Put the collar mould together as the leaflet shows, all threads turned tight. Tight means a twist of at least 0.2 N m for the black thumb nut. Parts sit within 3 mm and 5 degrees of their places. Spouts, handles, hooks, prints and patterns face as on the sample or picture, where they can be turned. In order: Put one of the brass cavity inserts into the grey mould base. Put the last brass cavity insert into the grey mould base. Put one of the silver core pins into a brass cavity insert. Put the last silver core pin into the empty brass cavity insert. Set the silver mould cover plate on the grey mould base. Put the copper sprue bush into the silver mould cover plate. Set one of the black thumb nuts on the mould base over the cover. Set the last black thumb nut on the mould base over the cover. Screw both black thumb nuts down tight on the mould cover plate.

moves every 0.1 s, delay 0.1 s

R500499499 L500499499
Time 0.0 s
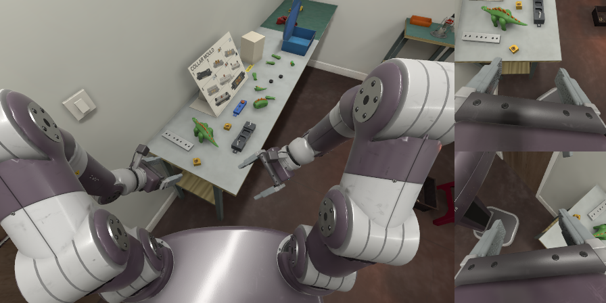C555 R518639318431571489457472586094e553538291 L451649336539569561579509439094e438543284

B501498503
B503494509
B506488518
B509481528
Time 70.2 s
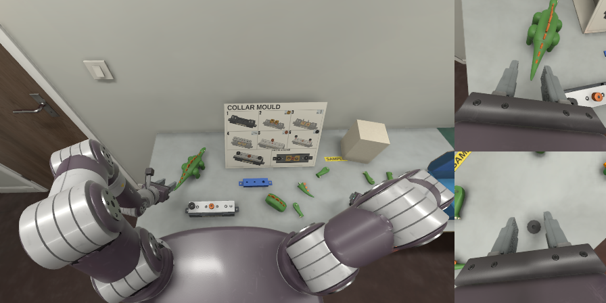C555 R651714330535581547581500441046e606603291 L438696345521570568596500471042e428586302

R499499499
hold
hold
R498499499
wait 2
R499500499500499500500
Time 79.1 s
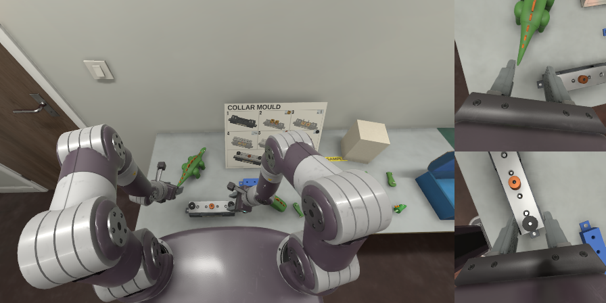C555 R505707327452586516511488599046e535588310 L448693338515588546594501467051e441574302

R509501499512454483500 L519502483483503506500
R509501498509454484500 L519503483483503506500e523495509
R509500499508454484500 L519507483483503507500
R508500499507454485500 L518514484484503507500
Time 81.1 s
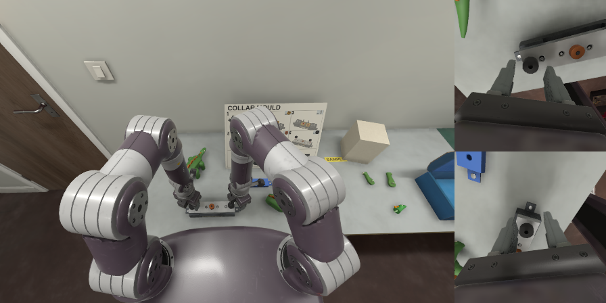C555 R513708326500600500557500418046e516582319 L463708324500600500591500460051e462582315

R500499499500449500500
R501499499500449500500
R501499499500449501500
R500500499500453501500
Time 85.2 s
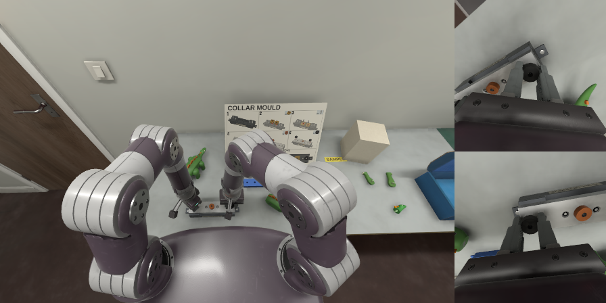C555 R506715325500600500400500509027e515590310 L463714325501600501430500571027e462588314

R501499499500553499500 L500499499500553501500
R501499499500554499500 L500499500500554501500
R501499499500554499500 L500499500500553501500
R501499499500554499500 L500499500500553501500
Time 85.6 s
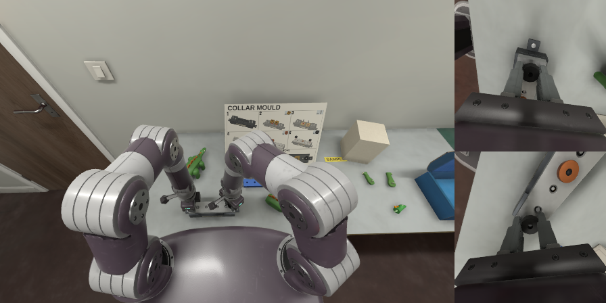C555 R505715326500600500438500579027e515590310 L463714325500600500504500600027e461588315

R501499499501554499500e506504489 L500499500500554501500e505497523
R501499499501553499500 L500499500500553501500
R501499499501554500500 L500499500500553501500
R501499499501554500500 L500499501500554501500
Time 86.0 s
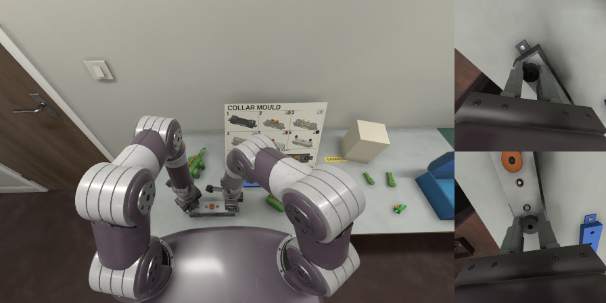C555 R505714325500600500515500599027e517591307 L463714324500600500575500566027e463587320

R501499499501550499500 L501499501500550500500
R501499499501532499500 L501499501500531500500
hold
hold
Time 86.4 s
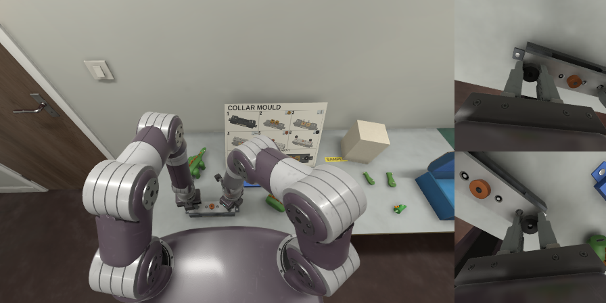C555 R506714325500600500568500574027e518591307 L463714324500600500599500513027e464587323

hold
R501499499501477499520 L501499501501477500520
R501499499501454499500 L501499501501454500500
R501499499500445500500 L501499501500445500500
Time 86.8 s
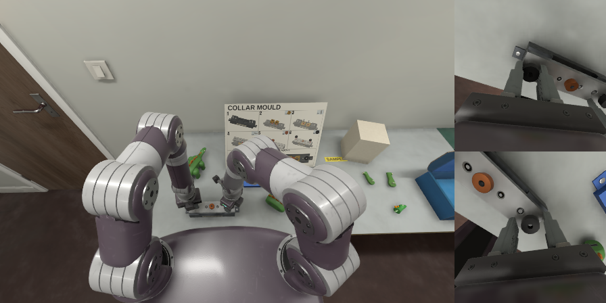C555 R506714325500600501549499587047e517591307 L463714325500600501594500534042e464587323

R501499500499445500500 L500499499500444500500
R500499500500446500500 L500499499501445500500
R500499499500446500500 L500499499500445500500
R500499499500447500500 L500499499500446500500
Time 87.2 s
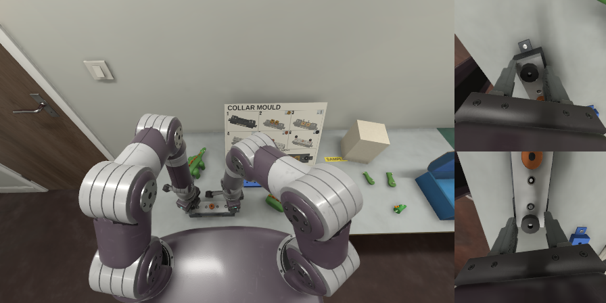C555 R506714325500600501469499595047e516590308 L463714325500600501538499593047e463587322

R501500499499446500500 L500499499500446500500
R500499500499446500500 L500499499500447500500
R500499499499446500500 L500499499501446500500
R500499499500446500500 L501499499501446500500
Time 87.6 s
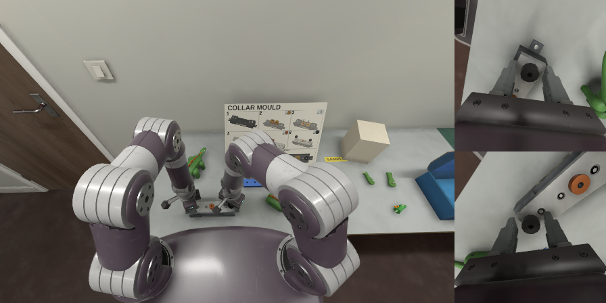C555 R506714325500600500409500542047e516590310 L463714325500600500458499591047e463587319

R501499499500447500500 L501499499500447500500e499501491
R501500499499446500500 L500499499500446500500
R501500499499445500500 L500499499500446500500
R500499500500446500500 L500499500501447500500
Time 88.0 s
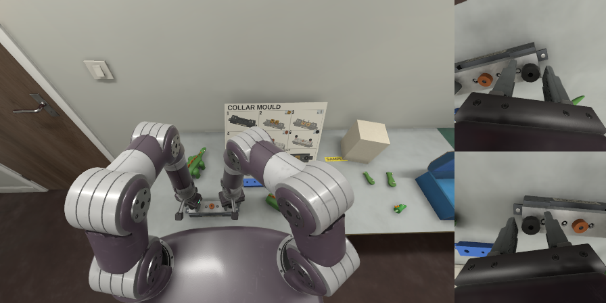C555 R506714325501600500407501463047e514589311 L463714325499600501405499531047e462587316

R500499500500446500500 L500500499501446500500
R500499498499446500500 L500499499501446500500
R500499499499446500500 L500499499500446500500
R501500500500446500500 L500499499500447500500
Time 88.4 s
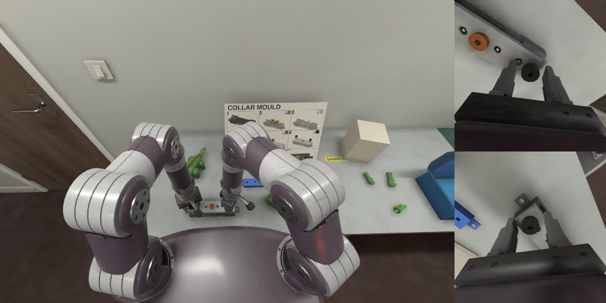C555 R506714325501600500464500407047e512588314 L463714325499600501413500451047e462587315

R501500500500446500500 L500500499501447500500
R500499499500446500500 L501499499501446500500
R500498499500447500500 L501499499501447500500
R500499499499446500500 L500499498501446500500
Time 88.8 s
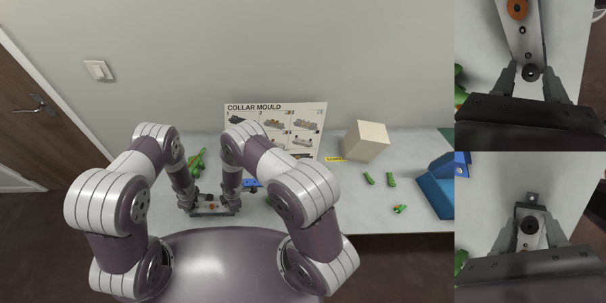C555 R506714325501600501544500410047e511588316 L463714325499600501476500403047e462587315

R500500499499447500500 L500499499501447500500
R500499499500447500500 L500500499500447500500
R500499500500447500500e501499499 L501499499500447500500
R501499499499446500500e500499501 L501499499501446500500
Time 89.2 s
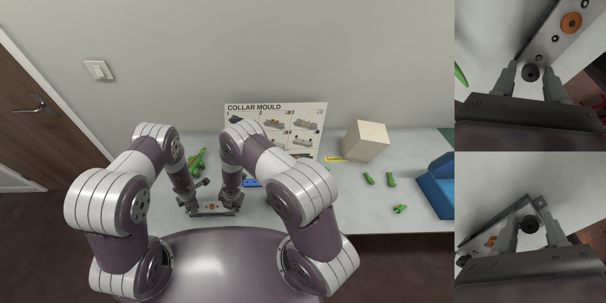C555 R506714325501600501596499471047e511588316 L463714324499600500554500416047e462588315

R501499499499450500500e501500501 L501499499501450500500
R501500499500469501500e501500500 L500499499500470500500
Re501500500 L500499499500490500500
R500499499500499500500e500499500
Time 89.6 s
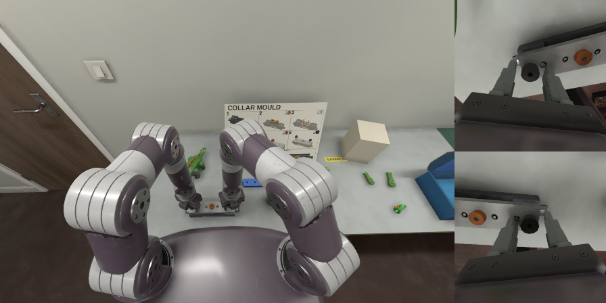C555 R506715325501600501596499529047e511588317 L463714325500600500592500460047e462588315

Re501500497
Re502501497
Re503501497
Re503501497
Re503501497
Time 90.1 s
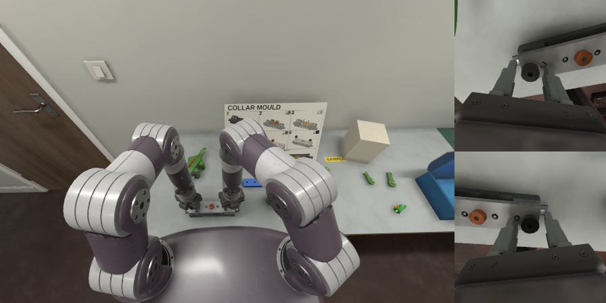C555 R506714325501600501596499528047e511588316 L463714325500600500592500460047e462588315

Re501501499
hold
hold
hold
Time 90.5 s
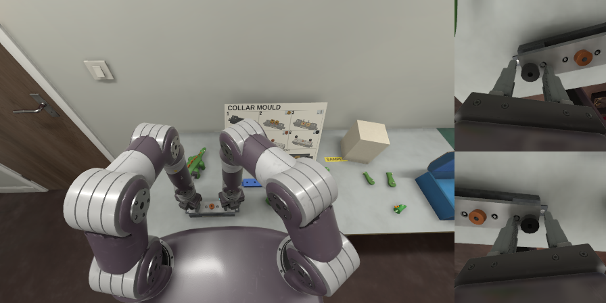C555 R506714325501600501596499528047e511588316 L463714325500600500591500460047e462588315

R501500499500523500475 L500500499500522500475
R501500499501545500500 L500500499500545500500
R500499499501553500500 L501499500500553500500
R501499498501554500500 L501499500500554500500
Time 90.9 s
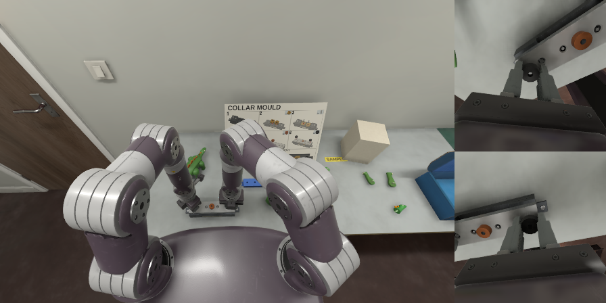C555 R506715325501600501599499486027e511588316 L463714324500600500566501425028e462588315

R501499498501554500500 L501499500500554500500
R502499498501554500500 L501499500500554500500
R502499498501555500500 L501499500499555500500
R502499499501555499500 L501499499499554500500
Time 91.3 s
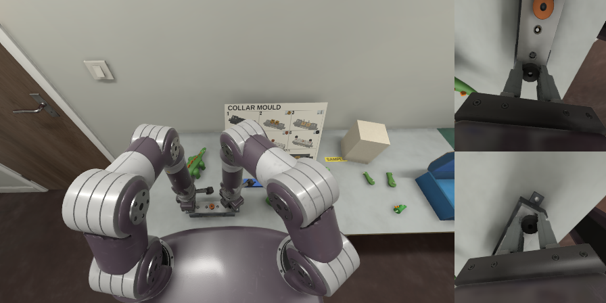C556 R506715325501600500556500417027e511588316 L463714324499600501489501401028e462588314

R502499498501554499500 L501499499499553501500
R502499498501554499500 L501499499499554501500
R502499498501555499500 L501499499499554501500
R502499498501554499500 L501499499499553501500
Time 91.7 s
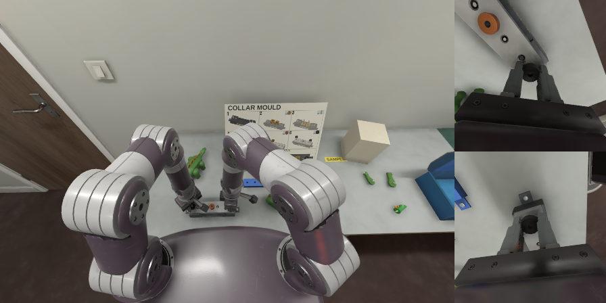C556 R506715325500600500478500402027e513589314 L463714324500600501420501440028e462588314

R502499498501554499500 L501499499499554501500
R502499498501553499500 L501499499499554501500
R502499498501553499500 L501499499500553501500
R502499498501555499500 L501499499500554501500
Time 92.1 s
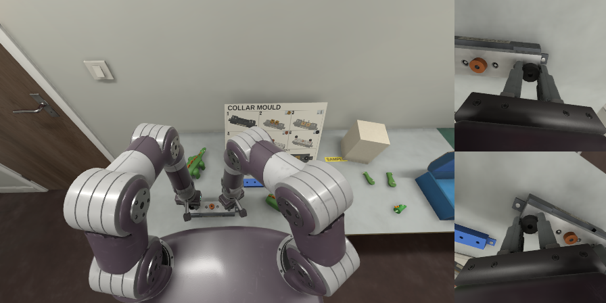C556 R506715325500600500414499449027e515589311 L463714324500600500402500517028e462588315

R502499498501555499500 L501499499500554501500
R502499498500554499500 L501499499500553500500e501499506
R502499498500553499500e501502496 L501499499500553500500
R502499498500553499500 L500499499500553500500e502499510
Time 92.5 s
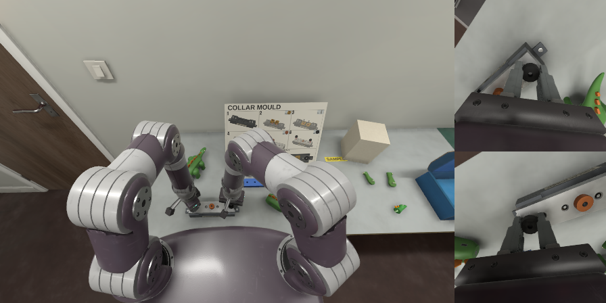C555 R506714325499600500404499529027e515589311 L463714324500600501446499584028e463587316

R501499498500554499500e501501496 L500499499500553501500e502499510
R501499498500555499500 L500499500500554501500
R501499498500554499500 L500499500500554500500
R501499498500553499500 L500499500500553500500
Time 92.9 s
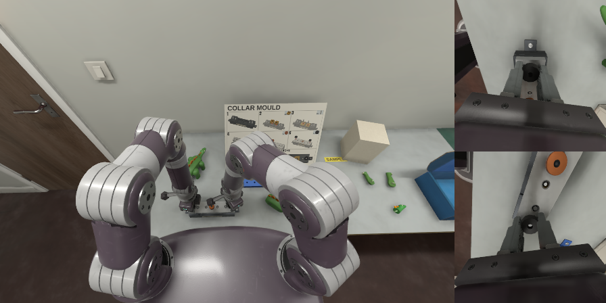C555 R505715325499600501456499590027e516590309 L463715324500600501524499597028e463588320

R501499498500554499500 L500499500499554501500
R501499498500554499500 L500499500499554501500
R501499498500554499500e502502495 L501499500500553501500
R501499498500551499500 L501499501500550501500
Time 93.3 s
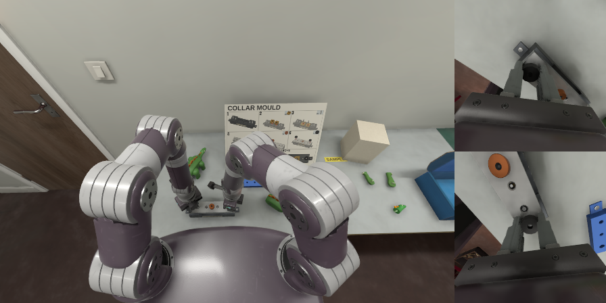C555 R506715325500600501535499594027e516590309 L463715324500600500587500549028e463588322

R501499498500531499500 L501498501500531501500
R501499499500511499500 L501498501500511501500
R501499499500502499500
hold
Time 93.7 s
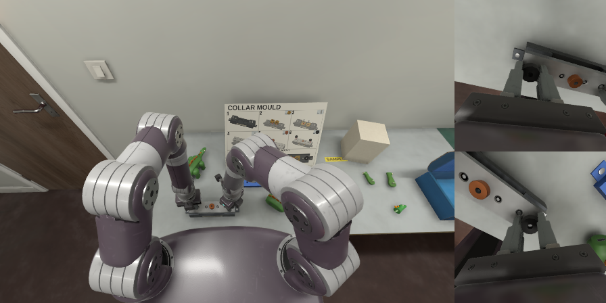C555 R506715325500600501568500574027e517590308 L463714324500600500599500512028e464588323

hold
R501499499500477499520 L501498501501477500520
R501499499500454499500 L501498501501454500500
R501499499500446499500 L500499498500445501500
